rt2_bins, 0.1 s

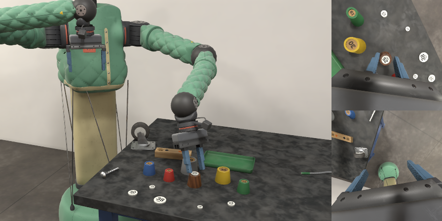R 724 -124 337, 0 0 -100, 0 -100 0, 110. L 1100 165 65, 38 7 -92, 17 -98 0, 39. Camera 2072 -275 609, -90 31 -31, 32 95 1

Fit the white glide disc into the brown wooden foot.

0 128 128 128 128 128 128 0 126 128 139 128 128 128 155
